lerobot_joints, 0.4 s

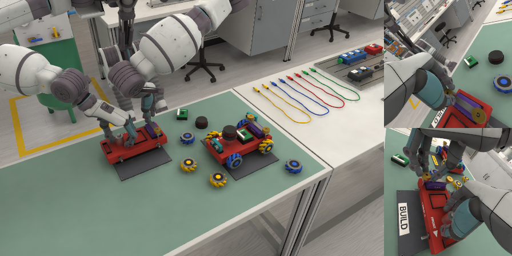R joints 88 79 -81 124 78 -42 -5, 563 -284 76, -1 0 -100, 65 76 -1, 36, tips 22 30 153, 34 86 154, 10 87 154. L joints 123 -1 -114 87 -52 93 45, 520 -152 111, -4 1 -100, 82 -57 -4, 14, tips 22 -33 154, 34 -64 154, 9 -72 154. Torso joints 451. Base. Camera 1369 -455 780, -67 38 -64, 50 86 -1
{"right_j1.pos": 88.1, "right_j2.pos": 78.6, "right_j3.pos": -80.7, "right_j4.pos": 124.0, "right_j5.pos": 78.2, "right_j6.pos": -41.5, "right_j7.pos": -4.5, "right_grip.pos": 30, "right_thumb_x.pos": 21.9, "right_thumb_y.pos": 29.7, "right_thumb_z.pos": 153.2, "right_index_x.pos": 33.9, "right_index_y.pos": 85.9, "right_index_z.pos": 154.5, "right_middle_x.pos": 9.7, "right_middle_y.pos": 86.8, "right_middle_z.pos": 154.3, "left_j1.pos": 122.9, "left_j2.pos": -1.4, "left_j3.pos": -113.5, "left_j4.pos": 87.2, "left_j5.pos": -51.6, "left_j6.pos": 93.3, "left_j7.pos": 44.7, "left_grip.pos": 12, "left_thumb_x.pos": 21.6, "left_thumb_y.pos": -33.2, "left_thumb_z.pos": 153.8, "left_index_x.pos": 33.8, "left_index_y.pos": -64.5, "left_index_z.pos": 154.2, "left_middle_x.pos": 9.2, "left_middle_y.pos": -71.7, "left_middle_z.pos": 154.2, "t1.pos": 451.2, "forward.pos": 0.0, "left.pos": 0.0, "turn_left.pos": 0.0}

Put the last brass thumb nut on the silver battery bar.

{"right_j1.pos": 87.4, "right_j2.pos": 78.2, "right_j3.pos": -81.3, "right_j4.pos": 123.5, "right_j5.pos": 77.4, "right_j6.pos": -40.7, "right_j7.pos": -4.7, "right_grip.pos": 33, "right_thumb_x.pos": 19.5, "right_thumb_y.pos": 30.0, "right_thumb_z.pos": 153.3, "right_index_x.pos": 34.9, "right_index_y.pos": 93.5, "right_index_z.pos": 155.5, "right_middle_x.pos": 8.8, "right_middle_y.pos": 86.7, "right_middle_z.pos": 155.3, "left_j1.pos": 118.3, "left_j2.pos": -2.4, "left_j3.pos": -108.1, "left_j4.pos": 87.3, "left_j5.pos": -62.1, "left_j6.pos": 103.5, "left_j7.pos": 37.3, "left_grip.pos": 0, "left_thumb_x.pos": 23.6, "left_thumb_y.pos": -53.2, "left_thumb_z.pos": 148.6, "left_index_x.pos": 31.8, "left_index_y.pos": -57.3, "left_index_z.pos": 151.3, "left_middle_x.pos": 8.3, "left_middle_y.pos": -63.1, "left_middle_z.pos": 150.5, "t1.pos": 450.6, "forward.pos": 0.2, "left.pos": 0.0, "turn_left.pos": 0.0}
